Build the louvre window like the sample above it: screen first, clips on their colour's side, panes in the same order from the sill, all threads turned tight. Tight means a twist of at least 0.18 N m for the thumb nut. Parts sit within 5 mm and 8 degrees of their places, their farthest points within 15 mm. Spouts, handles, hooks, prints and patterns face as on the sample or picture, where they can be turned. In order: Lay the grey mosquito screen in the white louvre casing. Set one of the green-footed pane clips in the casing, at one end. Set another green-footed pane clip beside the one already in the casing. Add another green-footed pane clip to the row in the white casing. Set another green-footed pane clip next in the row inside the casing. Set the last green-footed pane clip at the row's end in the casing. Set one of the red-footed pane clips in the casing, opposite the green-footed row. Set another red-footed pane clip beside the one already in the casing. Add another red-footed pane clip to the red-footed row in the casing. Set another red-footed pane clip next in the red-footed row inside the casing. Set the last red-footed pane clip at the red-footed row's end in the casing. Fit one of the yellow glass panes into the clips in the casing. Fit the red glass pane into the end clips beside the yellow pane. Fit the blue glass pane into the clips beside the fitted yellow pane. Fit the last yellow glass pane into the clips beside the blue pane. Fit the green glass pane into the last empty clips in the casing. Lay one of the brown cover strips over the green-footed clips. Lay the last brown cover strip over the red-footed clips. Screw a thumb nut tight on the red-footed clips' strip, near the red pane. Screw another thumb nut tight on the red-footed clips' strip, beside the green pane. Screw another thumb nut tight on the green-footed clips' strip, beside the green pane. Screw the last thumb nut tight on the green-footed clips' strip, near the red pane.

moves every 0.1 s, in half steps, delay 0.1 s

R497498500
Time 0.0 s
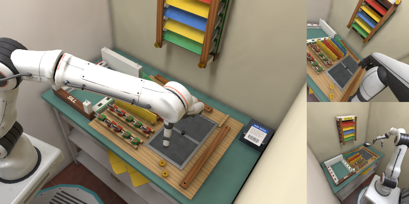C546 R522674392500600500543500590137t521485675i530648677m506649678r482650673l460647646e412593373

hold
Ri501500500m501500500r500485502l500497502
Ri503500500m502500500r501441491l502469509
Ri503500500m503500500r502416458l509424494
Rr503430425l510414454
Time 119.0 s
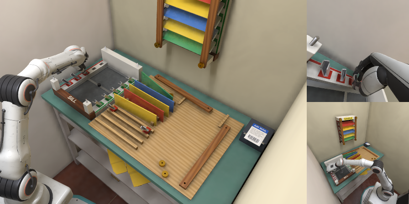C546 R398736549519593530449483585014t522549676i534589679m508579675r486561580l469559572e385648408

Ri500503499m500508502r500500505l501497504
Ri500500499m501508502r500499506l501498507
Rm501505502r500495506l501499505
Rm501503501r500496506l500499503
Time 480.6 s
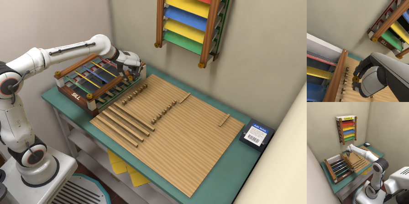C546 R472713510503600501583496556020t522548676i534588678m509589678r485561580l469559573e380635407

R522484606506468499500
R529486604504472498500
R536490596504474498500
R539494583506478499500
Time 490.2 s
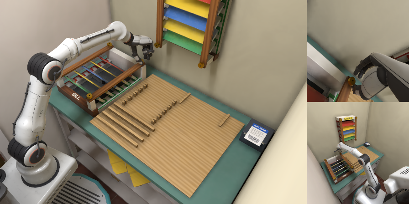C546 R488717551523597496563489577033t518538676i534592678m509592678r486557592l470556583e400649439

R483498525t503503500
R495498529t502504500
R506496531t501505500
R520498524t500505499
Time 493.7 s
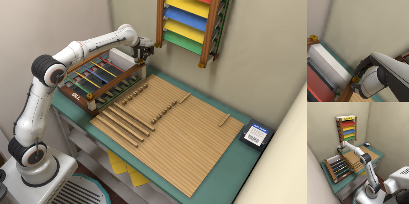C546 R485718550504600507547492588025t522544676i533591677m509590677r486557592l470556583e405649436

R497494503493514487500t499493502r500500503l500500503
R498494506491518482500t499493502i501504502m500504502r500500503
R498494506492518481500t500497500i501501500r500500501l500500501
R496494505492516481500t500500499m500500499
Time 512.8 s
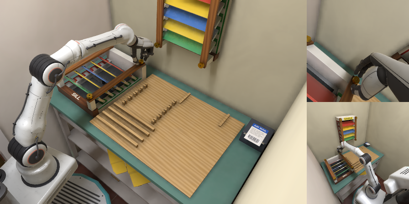C546 R484719550504600506552493585037t521538676i534595678m509595678r486557594l470556584e404649436

R501496498502488501500
hold
hold
R500500497t500502500i500498500m500497500
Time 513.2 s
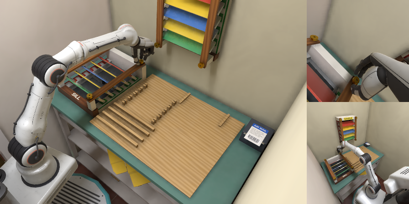C546 R485718551503600506547493588037t521538676i534595678m509595678r486557594l470556584e405649436

R503500497t500503500i500499500m500498500
R501498498t501512498i499494499m500494498r500501497l500500498
Rt500503500i500496500m500496500r499500500l500500501
Rt500502500i500496500m500496500r500500501l500500501
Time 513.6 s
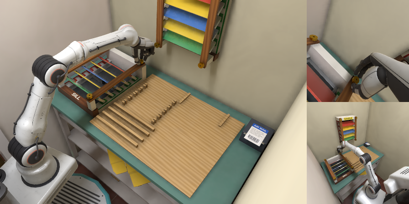C546 R485718550503600506547493588026t522544676i533591677m509591677r486557592l470556583e405649436

Rt500495501i500497501m500497501
Ri500496500m500496500
Ri500495500m500501500
Ri500495500
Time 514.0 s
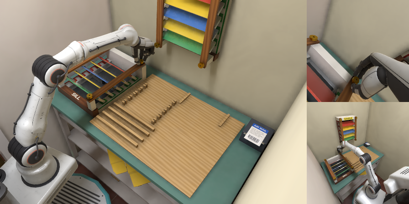C546 R485718551503600506547493588026t522540676i534587678m509588678r486557594l469556585e405649436

Rt500504499i500499499m500498499
Rt501516496i499494497m500491497r500500497l501500497
Rt502526492i498489495m500486495r500500496l501501496
Rt503528491i498486495m499485494r500500496
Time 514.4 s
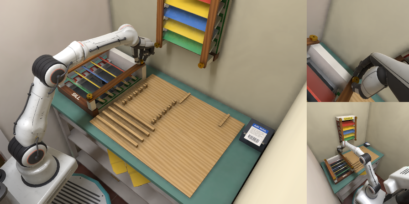C546 R485719551503600506547493588020t522545675i534585677m509587677r486557592l470556583e405649436

R500496497500502500500t502522493i498489496m499488495r500500496l501501496
R500496497500516500500i498489497r500500496
R498496499501530498500t502522493m500488495r500500496l501501497
R498496499501538498500t502524492i497488496m500487495r500501496l500501497
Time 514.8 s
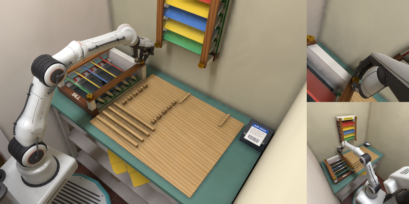C546 R485719550503600506555493583018t521546675i534584677m508586677r486557587l470557579e404649436

R498496499500538500500t504525491i497487495m500486494r500501496l500501497
R500496497498538499500r499501496l500501497
R500496497498538499500t508525492i497488496r499501496l500501497
R501496496498540499500
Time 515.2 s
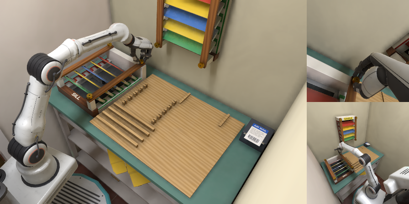C546 R484719551505600506576493565017t516547675i534583677m509587678r486558582l470558575e401648437

R503496497498540499500t512525492i497489496m499484493r500502498l500501498
R502496494498540499500
R502496494498540499500t514525491r500502499
R502496494498540499500
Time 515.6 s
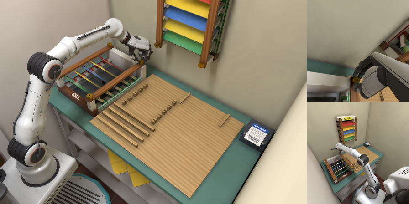C546 R485719551507600504593492537017t514547675i534582677m509588678r486560580l469560572e399651443

R501496496500542500500t516526491
R501496496499542502500
R501496496497538500500
R501496496498526499500t519526491m499483492r499501499
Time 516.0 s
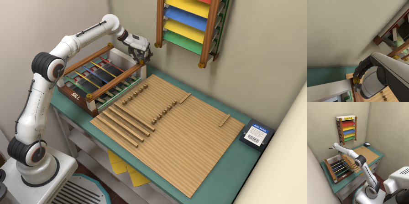C546 R485719551507600502599493513017t513547675i534581677m509588678r486560580l469560572e399654448

hold
Rt522527491m498482492
R501496496499504502500
Rt523527491
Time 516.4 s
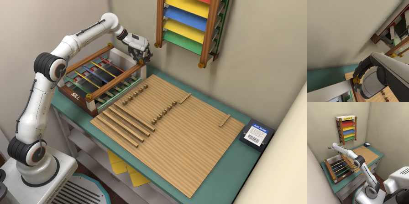C546 R485719551508600501599492507017t512547675i534581676m508588678r485561579l469560572e400657451

hold
Rt516521493i498493497m500486494
Rt504507498i499498499m500495498
R499496494t489496500i501501500m500501500
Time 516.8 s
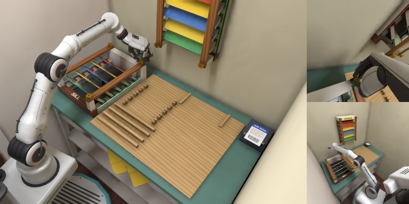C546 R485719551507600501600493506015t525549675i533580676m508589678r485561579l469560572e400657451

Rt489496500i501502500m500501500
Rt490497500i500503501m500502500
Rt494498499i500503500
Rt498495500i500509501m500505500r500499502l500499502
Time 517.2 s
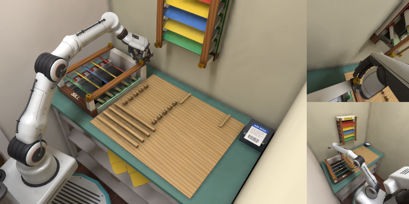C546 R485718551507600501600492505023t514543675i534583677m508591678r485561579l469560572e400657451

Rt503493501i500513501
Rt506494501r500497508l501497507
Rt506498501i500505501m501501500r500498506l502496506
Rt504500501l501498507
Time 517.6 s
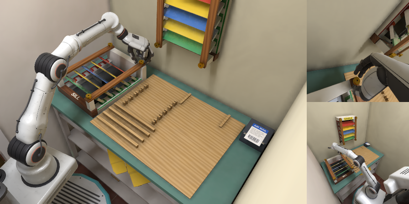C546 R485718550507600501600493505038t518537676i534595678m508595678r486558585l469557577e400657451

Rr500500503l501499506
Rr500500503l500501504
Rt501500500r500500503l501500503
Rr500500503
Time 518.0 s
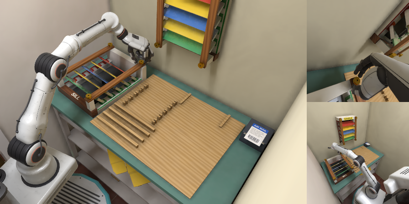C546 R485718551507600501600493505037t521537677i534596678m509595678r486558590l470556584e400657451

R500496497r500500503
R500478497
R497458497500498500500r500499502
R479442494500492500500
R460436489499484502500
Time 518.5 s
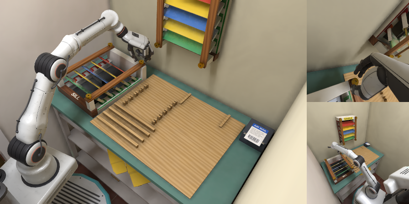C546 R485714550507600501600493505037t521537677i534596678m509595678r486557593l470555585e400657451

R444430483499478502500
R434426480497472503500
R434426480497472503500
R438430481499474504500
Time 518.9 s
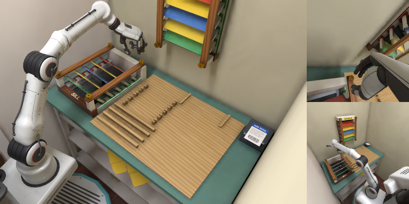C546 R472697547506600501597494524037t521537677i534596678m509595678r486557594l470555585e392646439

R453444485499482504500
R469462490500490503500
R484480495
hold
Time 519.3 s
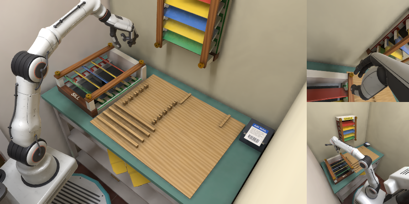C546 R462686544505600501593495536037t521537677i534596678m509595678r486557594l470555585e389643434

R500500497499500502500
hold
R500498497
hold
